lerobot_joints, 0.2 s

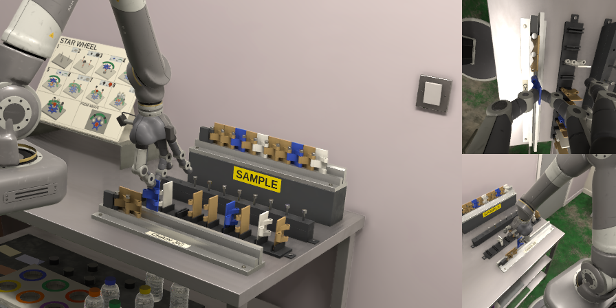R joints 10 21 20 131 -23 26 3, 491 69 144, 14 4 -99, 96 22 14, 0, tips 0 -10 175, 30 95 176, 0 10 178, -30 101 175. Torso joints 864. Base. Camera -623 -1369 775, 66 69 -29, 74 -67 8
{"j1.pos": 10.0, "j2.pos": 21.0, "j3.pos": 20.1, "j4.pos": 130.5, "j5.pos": -22.5, "j6.pos": 25.8, "j7.pos": 3.3, "grip.pos": 0, "thumb_x.pos": 0.0, "thumb_y.pos": -10.2, "thumb_z.pos": 175.1, "index_x.pos": 30.3, "index_y.pos": 95.1, "index_z.pos": 176.0, "middle_x.pos": 0.0, "middle_y.pos": 10.2, "middle_z.pos": 177.5, "ring_x.pos": -30.3, "ring_y.pos": 101.0, "ring_z.pos": 174.5, "t1.pos": 863.9, "forward.pos": 0.0, "left.pos": 0.0, "turn_left.pos": 0.0}

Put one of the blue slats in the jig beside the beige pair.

{"j1.pos": 8.0, "j2.pos": 21.1, "j3.pos": 18.5, "j4.pos": 131.4, "j5.pos": -23.8, "j6.pos": 23.4, "j7.pos": 5.7, "grip.pos": 0, "thumb_x.pos": 0.0, "thumb_y.pos": 11.7, "thumb_z.pos": 163.8, "index_x.pos": 30.3, "index_y.pos": 95.5, "index_z.pos": 175.7, "middle_x.pos": 0.0, "middle_y.pos": -24.5, "middle_z.pos": 156.8, "ring_x.pos": -30.3, "ring_y.pos": 107.5, "ring_z.pos": 170.0, "t1.pos": 863.9, "forward.pos": 0.0, "left.pos": 0.0, "turn_left.pos": 0.0}
